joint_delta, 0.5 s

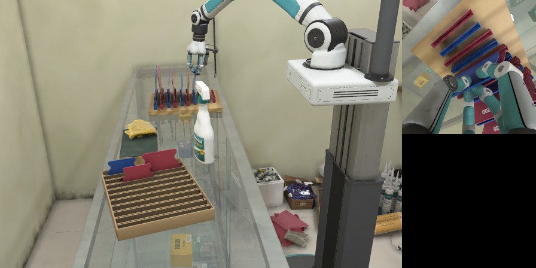R joints 52 52 71 5 52 -54, 495 -532 169, 10 -3 -99, 99 0 10, 1, tips 0 -7 147, 28 -7 145, 6 8 143, -6 7 143, -36 -8 148. Torso joints 966. Base. Camera 590 1444 696, -5 -92 -40, -100 7 -2

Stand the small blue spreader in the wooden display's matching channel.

R494489551487445495499t500509495i499503499m491490491r509489491l502505499 B500500500
